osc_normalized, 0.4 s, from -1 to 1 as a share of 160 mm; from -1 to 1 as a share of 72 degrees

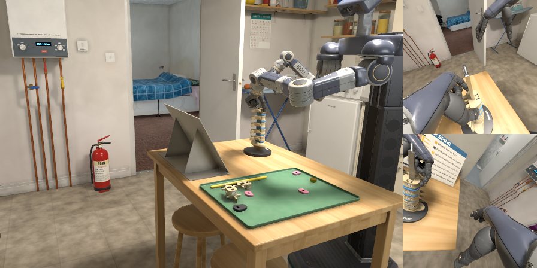R 352 -422 1038, 0 0 -100, 100 0 0, 96, tips 15 -12 123, 21 106 124, 4 106 125, -13 107 122, -28 104 102. L 429 -198 979, -41 -18 -89, -41 91 0, 25, tips 15 -19 124, 15 -73 125, 6 -45 62, -10 -43 56, -22 -42 51. Base. Camera 822 1497 1275, -5 -97 -25, -100 5 1

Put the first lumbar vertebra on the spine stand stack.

[0.000, 0.000, 0.000, 0.000, 0.000, 0.000, -1.00, 0.000, 0.000, 0.000, 0.000, 0.000, 0.000, 0.000, 0.000, 0.000, 0.000, 0.000, 0.000, 0.000, 0.000, 0.000, -0.004, 0.002, -0.011, 0.000, 0.000, 0.000, 0.45, -0.007, 0.118, 0.020, -0.009, -0.116, 0.025, 0.000, 0.000, 0.000, 0.000, 0.000, 0.000, 0.000, 0.000, 0.000, 0.000, 0.000, 0.000]
